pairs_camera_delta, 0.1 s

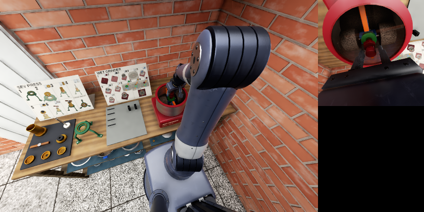R 87 -93 723, -14 32 94, -91 34 -25, 43. Base. Camera 793, 0 -58 -81

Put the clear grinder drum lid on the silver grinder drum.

position x=+0 y=+0 z=+0 rotation rx=+0.0 ry=-0.1 rz=-0.1 grip=+3 | base forward=+0 left=+0 turn_left=+0.0
